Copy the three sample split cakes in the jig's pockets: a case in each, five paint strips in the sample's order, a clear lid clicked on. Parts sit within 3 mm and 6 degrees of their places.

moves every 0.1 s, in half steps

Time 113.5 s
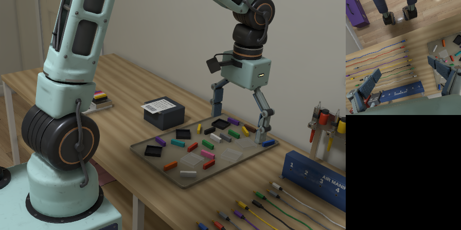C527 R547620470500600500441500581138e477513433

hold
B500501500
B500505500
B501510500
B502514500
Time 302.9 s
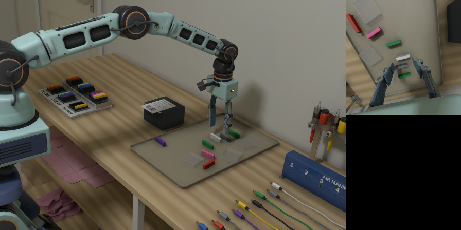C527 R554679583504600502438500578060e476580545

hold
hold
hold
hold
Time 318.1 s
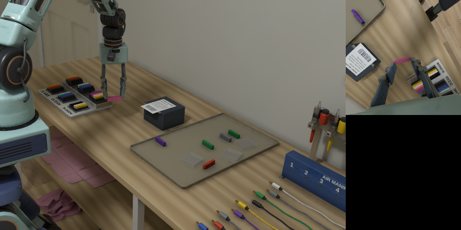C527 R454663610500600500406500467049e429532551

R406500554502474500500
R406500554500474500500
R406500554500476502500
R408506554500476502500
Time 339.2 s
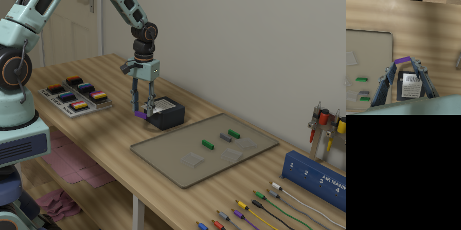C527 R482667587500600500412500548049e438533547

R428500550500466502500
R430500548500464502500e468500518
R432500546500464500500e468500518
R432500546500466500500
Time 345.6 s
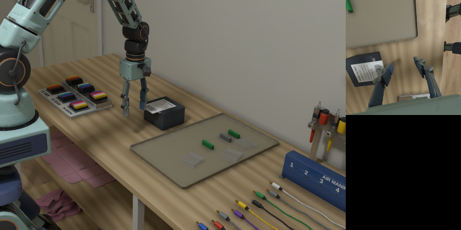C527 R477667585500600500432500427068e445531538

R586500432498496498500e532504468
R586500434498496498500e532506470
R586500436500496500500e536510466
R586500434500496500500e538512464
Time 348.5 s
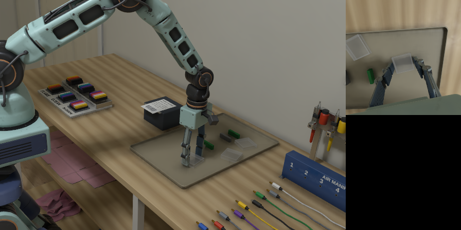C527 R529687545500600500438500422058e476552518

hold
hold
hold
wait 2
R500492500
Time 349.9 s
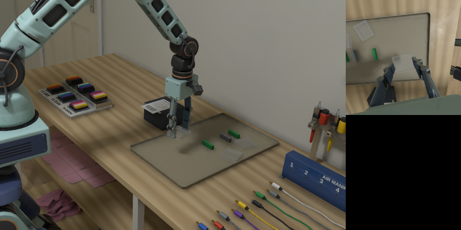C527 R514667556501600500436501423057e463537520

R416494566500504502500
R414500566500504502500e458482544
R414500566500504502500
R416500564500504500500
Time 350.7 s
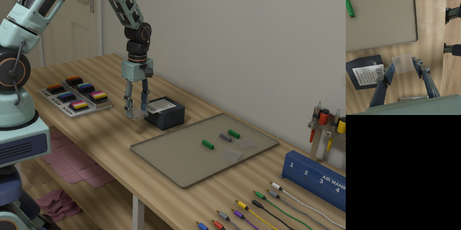C527 R477667585500600499431500428057e445530537

R414500564
R414500566500504500500
R414500566502504500500
R414500564502504500500
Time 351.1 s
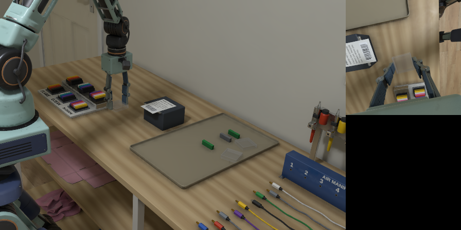C527 R458667599501600500428500430057e436531546

R414500564500504502500
R414500564500504502500
R414500566502504500500
R414500564502504500500
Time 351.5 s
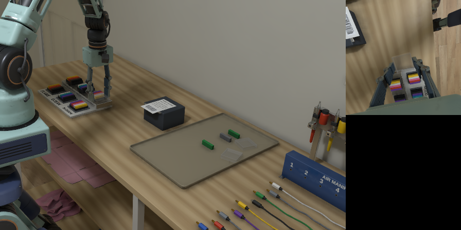C527 R439667614500600500426500433057e427533554

R414502564500504500500
R418512564500504502500
R422526558502504502500e458534546
R442540544e464536542
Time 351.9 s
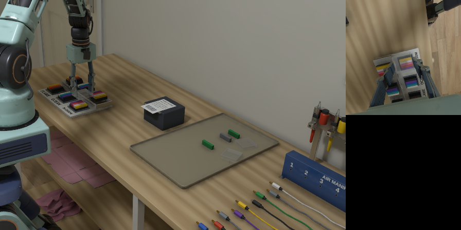C527 R422671627500600499424499435057e418539563

R462546528502502500500e480534534
R482540514e492528524
R490526508e498516514
R496512502
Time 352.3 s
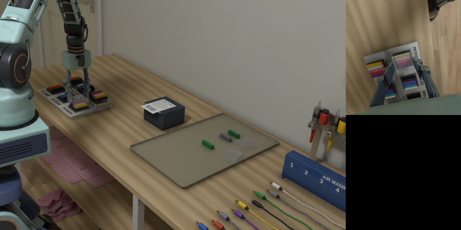C527 R418678630500600500424500436057e415545569

hold
hold
hold
R500504500
R502510500
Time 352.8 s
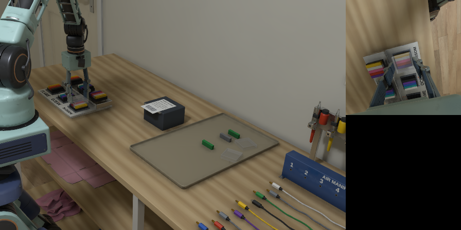C527 R418679630500600500424500436057e415546570

R502514500
R500514500
R500512500
R500510500
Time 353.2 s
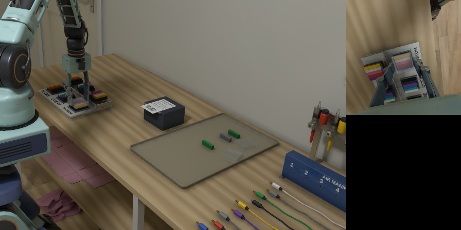C527 R418682630500600500424500436057e416547571

R500510500
R500508500
R500510500
R500516500
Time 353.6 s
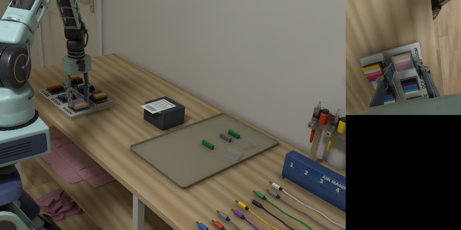C527 R418683630500600500424500436057e416548571

R500520500
R500524500
R500526500
hold
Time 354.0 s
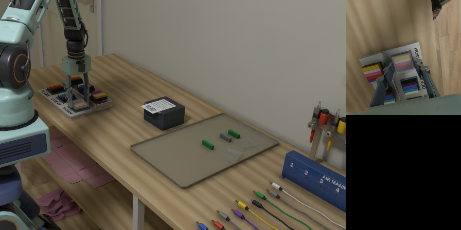C527 R418683630500600500423500436057e416549572

R500528500
hold
hold
R500518500
R500508500
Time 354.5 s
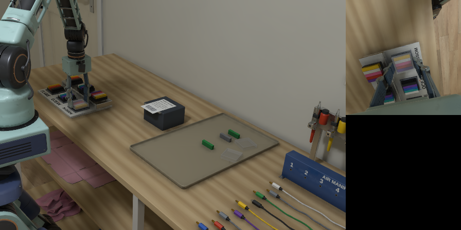C527 R418683630500600500423500436057e416549572

R500500500
R500494500
R500492500
hold
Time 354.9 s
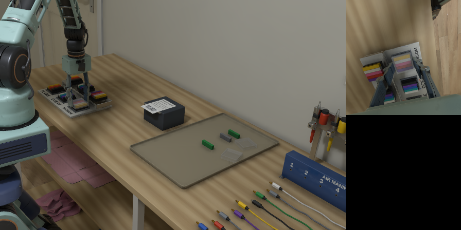C527 R418682630500600500424500436057e416548571

hold
hold
R500504500
R500506500
hold
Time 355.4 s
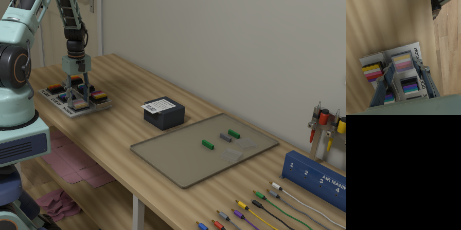C527 R418683630500600500424500436057e416548571

hold
hold
R500500500500500500510
R500500500500500500508
hold
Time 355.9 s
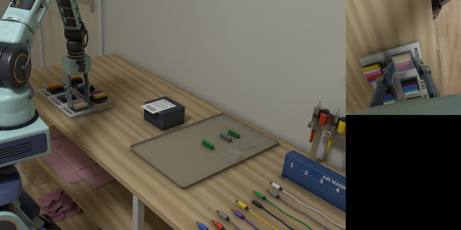C527 R418683630500600500424500436064e416548571

hold
hold
hold
R500490500
R502476500
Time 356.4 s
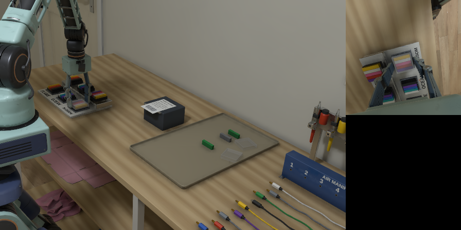C527 R418682630500600500424500436065e416548571

R504458498500500500503
R512446492
R534442482500496500500
R560446470
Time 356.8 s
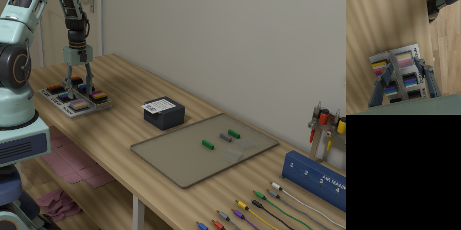C527 R422672628500600500424500435068e417541565

R580462460498496500500
R588480456498494500500
R592492454498494500500
R596498452500494500500
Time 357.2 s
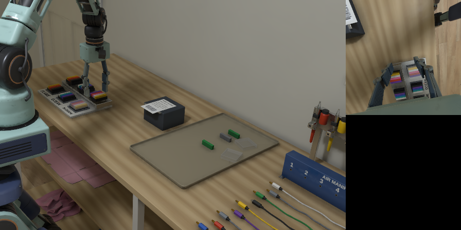C527 R440666619500600500427500432068e427535557

R596500452500494500500
R594500454500494498500
R594500454498494498500
R592500454498494500500
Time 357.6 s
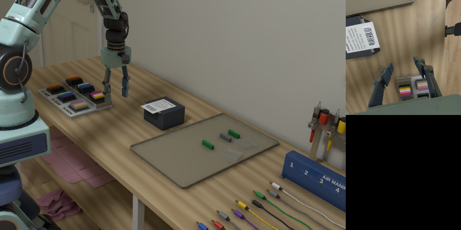C527 R461666608500600500430500428068e437534550

R594502452500494500500
R594502452500494498500
R594500452500494498500e538508476
R594498454500494500500e538510476
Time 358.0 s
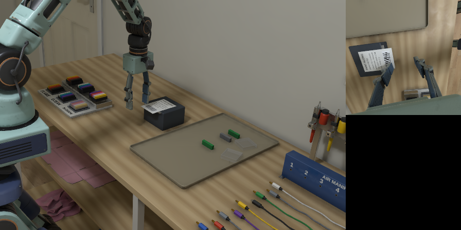C527 R481666597500600500434500425068e447536544

R596500452500494500500
R594502452500492500500
R592500452500492498500
R592500454500494498500
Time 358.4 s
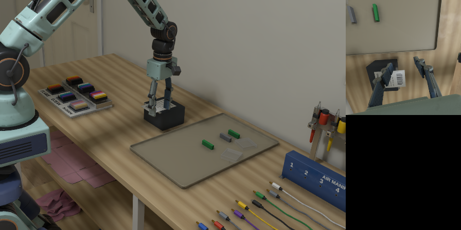C527 R502666587500600500438500421068e457539537

R594500452500494498500
R596500452500494500500
R594500452500494500500
R594500452500494498500
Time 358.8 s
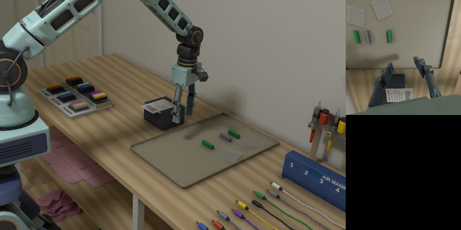C527 R520666577499600500442500419068e467546531

R592500454500494498500
R592500454500494498500
R594502454500494498500
R594506454500494498500
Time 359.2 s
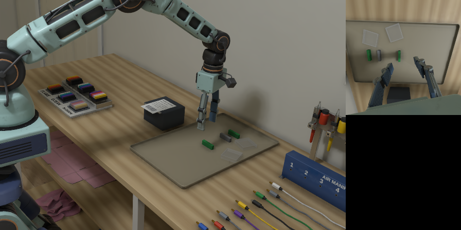C527 R543666566500600500446500416068e476556526

R590522454
R580540458498496498500
R558550470498496498500
R536552484500496498500
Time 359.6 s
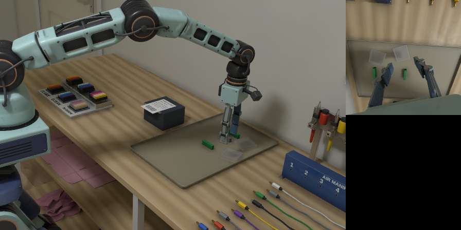C527 R560673556499600499449499414068e485574523

R518542492
R508528496
R504512500
hold
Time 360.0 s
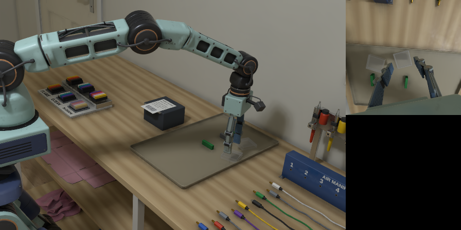C527 R563680555500600500450500414068e486580523

hold
hold
R500516500
R502530498
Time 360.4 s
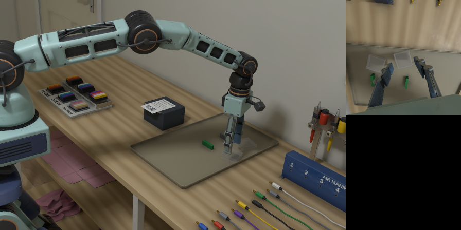C527 R563681555500600500450500414068e486581523

R502532500
R502522500
R500516500
R500512500
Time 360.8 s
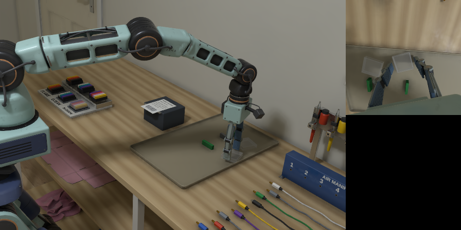C527 R563687555500600500450500414068e487585524

R502506500
hold
R500502500
R500502500500500500479
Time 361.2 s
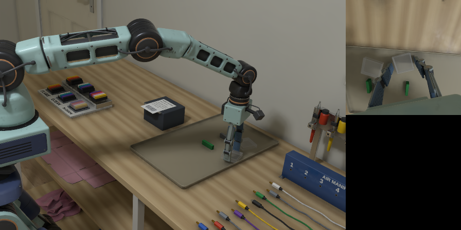C527 R563687555500600500450500414068e487586524

hold
hold
hold
hold
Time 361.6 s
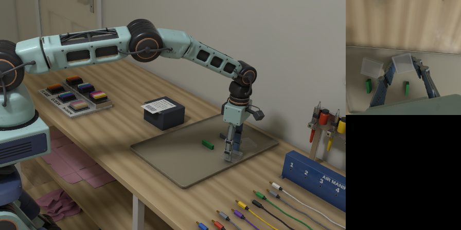C527 R563688555500600500450500414056e487586524

hold
hold
hold
R500490500
R498480500
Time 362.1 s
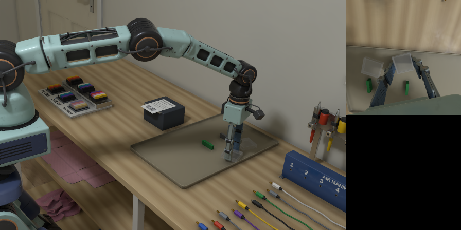C527 R563687555500600500450500414055e487585524

R498462500500502500500
R496446502500506500500
R486430510500512500500
R468422520500516502500
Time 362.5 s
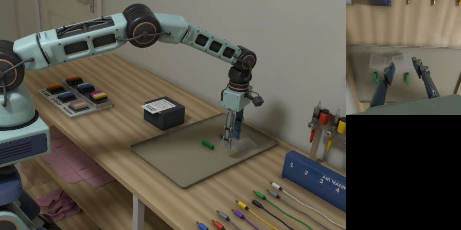C527 R561674557501600500444500417055e485576523

R446430534500520502500
R426448546500522502500
R414470554500522502500
R408488558500524502500
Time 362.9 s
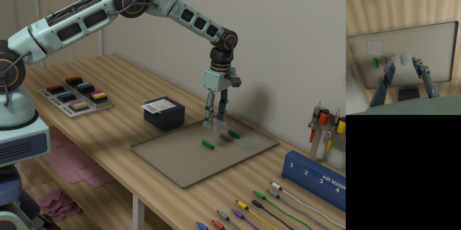C527 R544664567501600500431501427055e477558527

R408498558500524502500
R408500558500524500500
R406500558500526500500e450462540
R406500558500528502500e448468542
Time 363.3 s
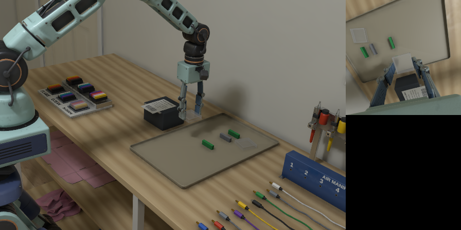C527 R524664580501600500418501442055e466547534

R408498558500528502500e452472538
R408498558500528502500
R408500558500528502500
R406500558500528502500
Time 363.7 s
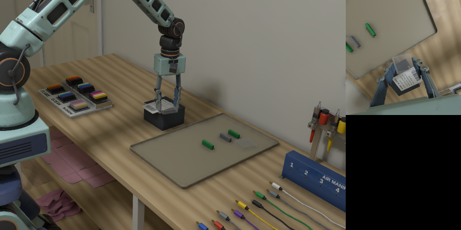C527 R504664593500600500408500462055e455542542

R406500558500528500500
R408500558500528500500
R408500556500530502500
R408500558500530502500
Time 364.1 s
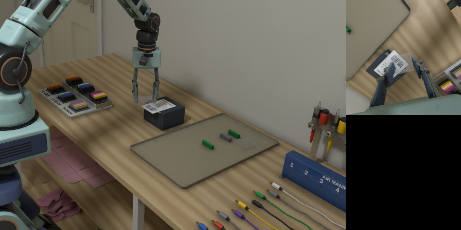C527 R483664606500600500401500483055e444539550

R408500558500528502500
R406500558500528500500
R406500558500530500500
R408500556500530500500
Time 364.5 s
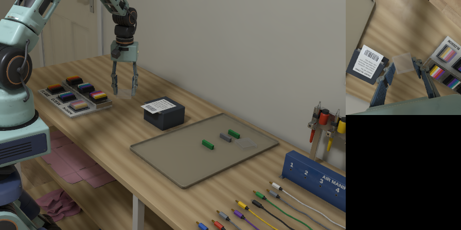C527 R463664619500600499400500506055e432539558

R408500556502530502500
R406500558502530502500
R408500558500528500500
R408500558500528500500
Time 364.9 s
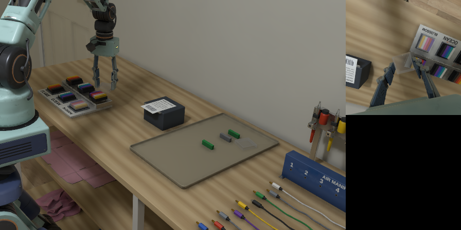C527 R443664632500600499404500528055e421541565

R406500558500528500500
R406500558502528500500e438524530
R406500556502526500500
R406500556502526500500
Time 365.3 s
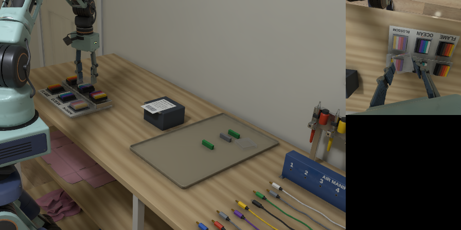C527 R425664643500600500411500545055e408547571

R408500558500526502500
R408502558500524502500
R408502558502524500500
R406504556502524500500
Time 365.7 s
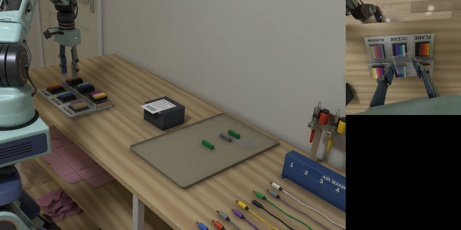C527 R402664658500600500423500564055e397556578

R410522554502522500500
R420542548502520502500
R444554536502516502500
R468556522502512502500
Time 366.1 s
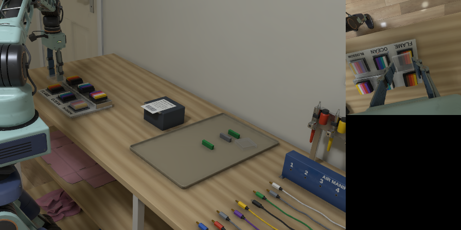C527 R387673667500600499433500574055e390573584

R484544512502508502500
R494528504502506500500
R498512502
hold
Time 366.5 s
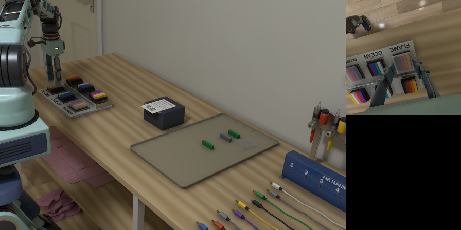C527 R386679668500600500435500576055e388579585

hold
R502500500
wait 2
R502504500
R504508500498502500500
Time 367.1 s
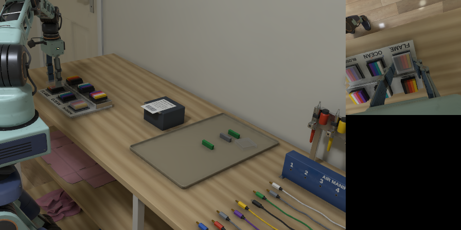C527 R386679668500600500435500576055e389579585

R504514500
R502514500500500500500
R500512500
R500510500
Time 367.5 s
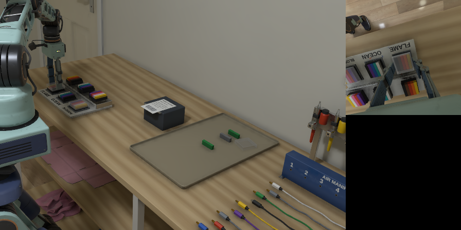C527 R386682668500600500436500577055e389581586

R500510500
R500510500
R500510500
R500514500
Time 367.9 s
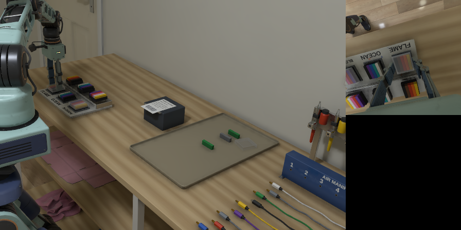C527 R386683668500600500436500577055e389583586

R500518500
R500522500
R500526500
hold
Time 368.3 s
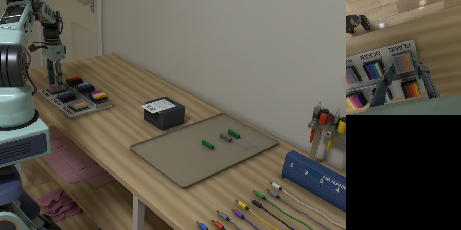C527 R386683668500600500436500577055e389583586

R500526500
hold
hold
R500518498
R500510498
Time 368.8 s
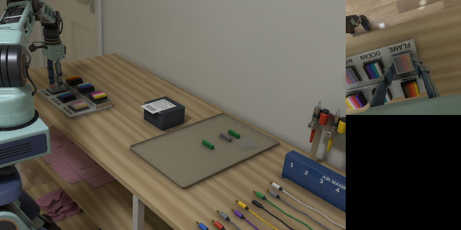C527 R386683668500600500436500577055e389584586

R500500498
R500494498
R500492500
hold
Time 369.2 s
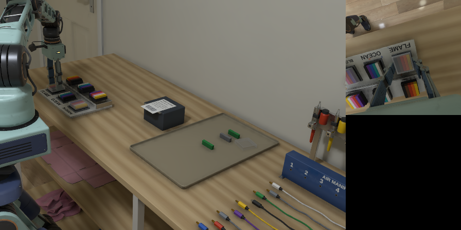C527 R386683668500600500436500577055e389582586

hold
hold
R500502500
R500506500
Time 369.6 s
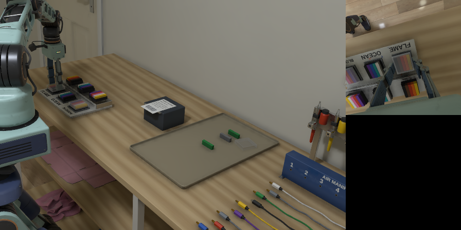C527 R387683668500600500436500577055e389582586

hold
hold
hold
R500500500500500500510
R500500500500500500508
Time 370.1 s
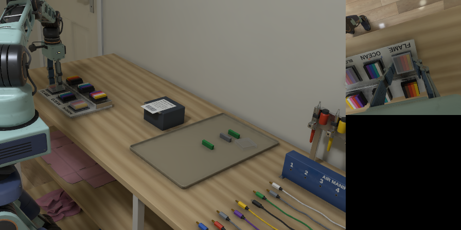C527 R386683668500600500436500577056e389582586

hold
hold
hold
hold
R500488500
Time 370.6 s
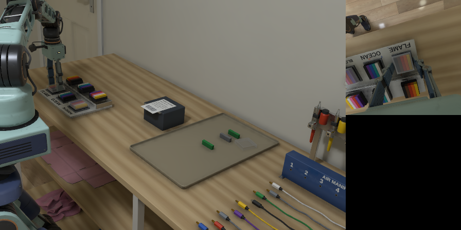C527 R386683668500600500436500577063e389582586

R500474500
R504458498
R512448494500502498500
R534438484
